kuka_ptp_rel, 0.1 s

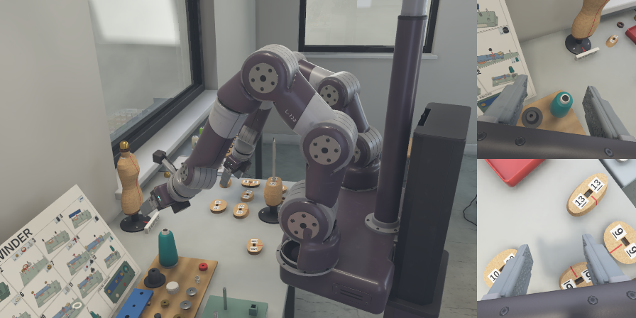R joints 10 27 36 92 -109 2 -73, 529 -283 73, 43 -12 -89, -17 -98 5, 66. L joints 10 -11 42 121 134 27 23, 461 182 225, 74 -21 -64, -29 -96 -3, 73. Torso joints 695. Base. Camera -178 877 756, 46 -79 -41, -87 -49 -3

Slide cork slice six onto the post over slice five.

R: PTP_REL {A1 -2.67, A2 -0.03, A3 1.30, A4 -0.82, A5 3.79, A6 5.56, A7 4.47}
